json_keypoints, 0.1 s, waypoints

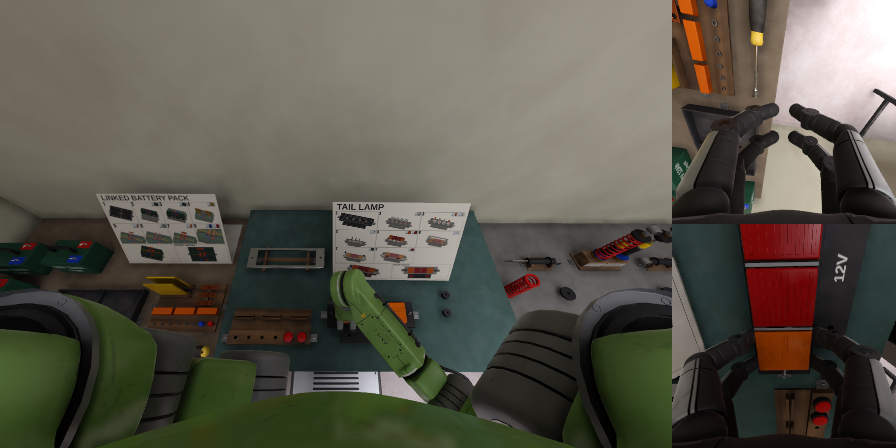R 266 -29 44, 1 0 -100, -100 -1 -1, 53, tips 18 -35 146, 18 34 145, -18 34 145, -18 -35 146. L 89 588 123, 1 15 -99, -99 -14 -3, 10, tips 18 13 146, 18 -13 146, -18 -13 146, -18 13 146. Base. Head 0 57. Camera 98 1 819, 55 0 -84, 0 -100 0
{"right": {"points": [265.7, -29.3, 164.3, 303.0, -28.7, 44.5, 229.6, -29.3, 44.1], "thumb": [18.0, -35.1, 145.6], "index": [18.4, 34.3, 145.4], "middle": [-18.4, 34.1, 145.5], "ring": [-18.4, -35.4, 145.7]}, "left": {"points": [88.2, 570.1, 242.1, 73.8, 586.0, 123.1, 103.9, 590.3, 123.9], "thumb": [18.4, 13.0, 146.0], "index": [18.4, -13.5, 146.4], "middle": [-18.4, -13.2, 146.1], "ring": [-18.4, 13.2, 146.4]}, "base": [0.0, 0.0, 0.000], "head": [-0.001, 0.993]}

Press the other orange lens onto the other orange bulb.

{"right": {"points": [263.4, -31.6, 151.3, 293.8, -31.9, 31.2, 232.2, -32.4, 31.4], "thumb": [18.0, -36.1, 145.6], "index": [18.4, 35.3, 145.4], "middle": [-18.4, 35.1, 145.5], "ring": [-18.4, -36.4, 145.7]}, "left": {"points": [89.5, 570.3, 242.6, 75.1, 586.0, 123.5, 105.2, 590.0, 124.3], "thumb": [18.4, 13.1, 146.0], "index": [18.4, -12.6, 146.2], "middle": [-18.4, -12.7, 146.0], "ring": [-18.4, 13.4, 146.1]}, "base": [0.0, 0.1, 0.000], "head": [0.000, 0.991]}
